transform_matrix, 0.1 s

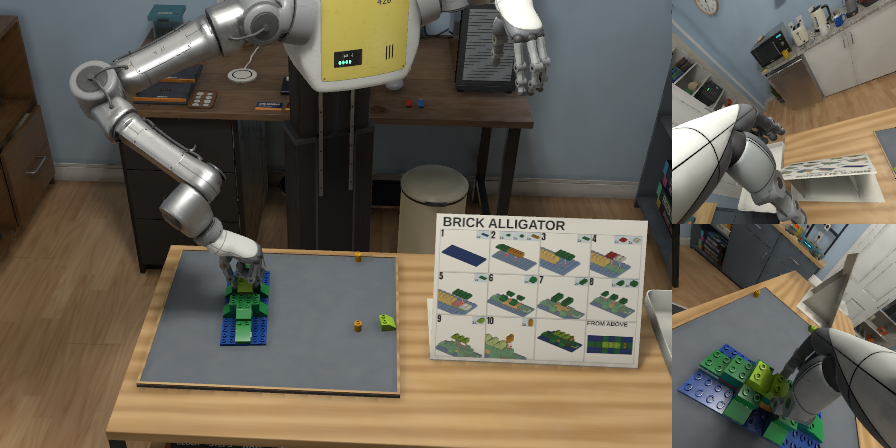R 424 -396 73, 2 0 -100, 34 94 1, 14, tips 15 30 134, 17 71 135, 7 49 68, -11 47 60. L 578 97 551, 0 0 -100, -100 0 0, 104, tips 9 10 133, 25 -112 135, 6 -113 135, -11 -113 131. Base. Camera 1781 -711 1222, -76 29 -58, 36 93 1
right matrix: -0.940 0.342 0.017 0.424 0.342 0.940 0.003 -0.396 -0.014 0.009 -1.000 0.073; gripper: 0.014; thumb: 0.015 0.030 0.134; index: 0.017 0.071 0.135; middle: 0.007 0.049 0.068; ring: -0.011 0.047 0.060
left matrix: 0.001 -1.000 -0.003 0.578 -1.000 -0.001 0.001 0.097 -0.001 0.003 -1.000 0.551; gripper: 0.104; thumb: 0.009 0.010 0.133; index: 0.025 -0.112 0.135; middle: 0.006 -0.113 0.135; ring: -0.011 -0.113 0.131
base: 0.000 0.000 0.000

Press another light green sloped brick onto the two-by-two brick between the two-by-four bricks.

right matrix: -0.940 0.342 0.015 0.423 0.342 0.940 0.004 -0.396 -0.013 0.009 -1.000 0.072; gripper: 0.001; thumb: 0.015 0.029 0.133; ring: -0.012 0.047 0.060
left matrix: 0.001 -1.000 -0.002 0.578 -1.000 -0.001 0.000 0.096 0.000 0.002 -1.000 0.552
